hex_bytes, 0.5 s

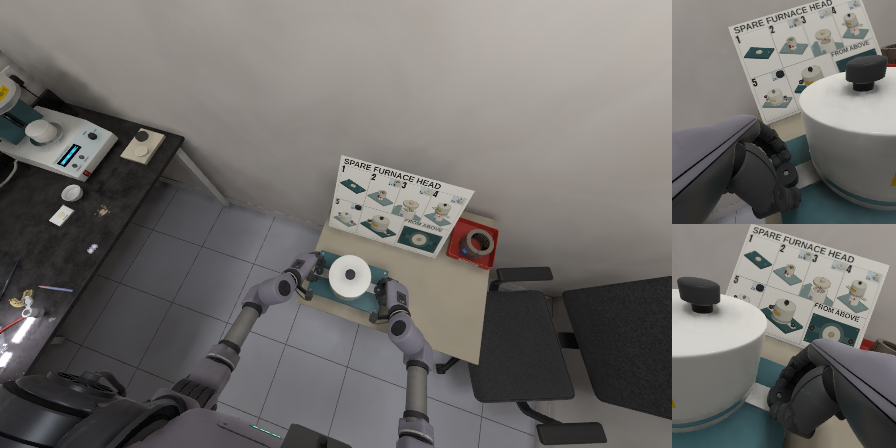R 151 922 113, -29 94 18, 35 -7 93, 18, tips 15 29 123, 22 64 125, 5 60 125, -12 43 56, -28 40 51. L -58 921 182, 34 94 -3, -27 7 -96, 36, tips 15 -21 124, 23 -72 125, 5 -73 125, -11 -40 66, -27 -38 59. Base. Camera 1781, 0 93 36, 100 0 0

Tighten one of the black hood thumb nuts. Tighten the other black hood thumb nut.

800800800800800800F74800800800800800800800800800800800800800800800800800800800800800C4D7FF79F8017EF879802800872800800800800800800800800800800
